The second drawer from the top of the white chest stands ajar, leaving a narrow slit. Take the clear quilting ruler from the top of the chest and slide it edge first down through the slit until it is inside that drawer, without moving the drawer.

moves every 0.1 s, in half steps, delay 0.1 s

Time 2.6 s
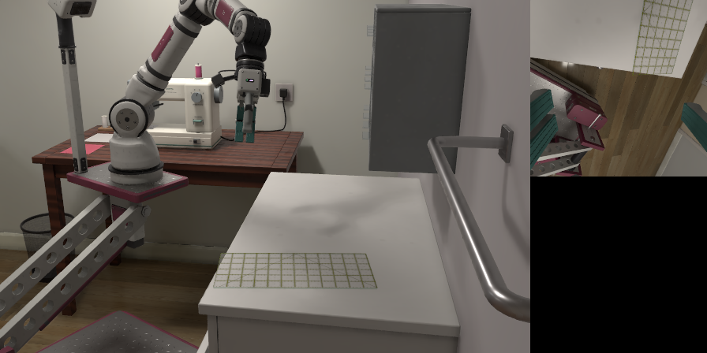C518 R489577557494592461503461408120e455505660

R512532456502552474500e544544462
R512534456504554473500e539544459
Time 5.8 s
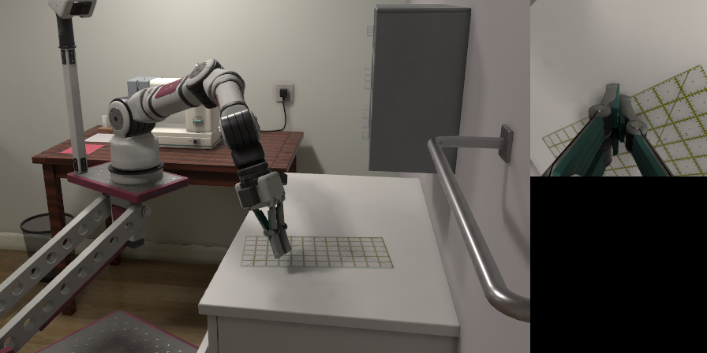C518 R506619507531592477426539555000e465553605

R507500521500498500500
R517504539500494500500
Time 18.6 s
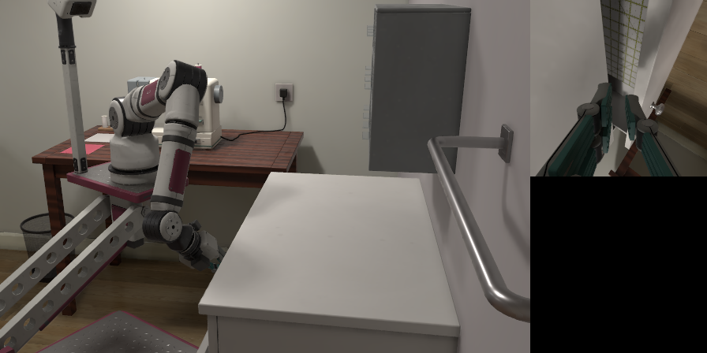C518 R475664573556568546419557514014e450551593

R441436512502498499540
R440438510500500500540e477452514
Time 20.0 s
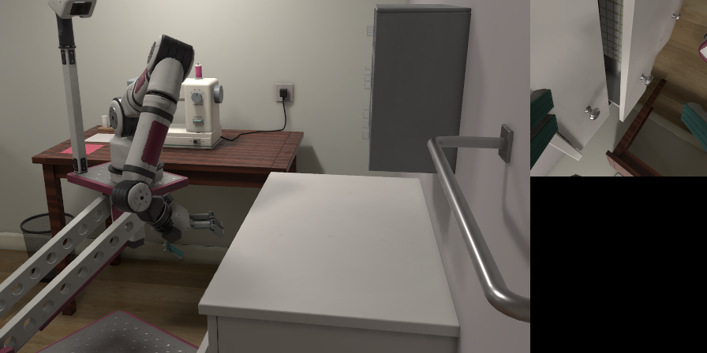C518 R460648575556568547419557513120e443537597

hold
hold
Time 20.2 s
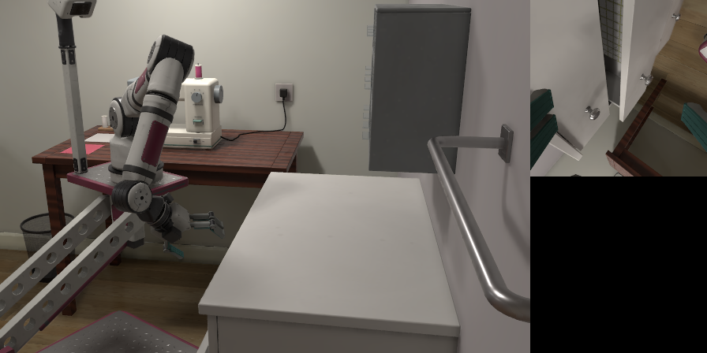C518 R460648575556568547419557513120e443537597

done
